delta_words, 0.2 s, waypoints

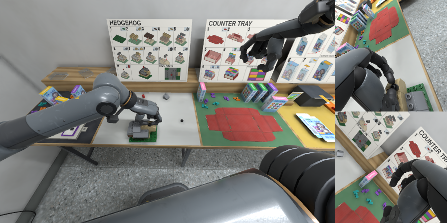R 282 190 354, 1 100 0, -25 1 97, 23, tips 17 19 108, 26 74 109, 6 44 74, -13 40 66. L -73 406 265, -1 100 -4, -97 -2 -25, 3, tips 17 -30 109, 25 -55 109, 6 -45 64, -14 -42 57. Head -14 51. Camera 494, 0 77 63, 100 0 0

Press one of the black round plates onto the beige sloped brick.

R away 1 open 1t500500500i499500500m500500500r500500500 L left 2 down 1 away 1 tipaway 0 close 3t503485492i499511493m500500500r500500500
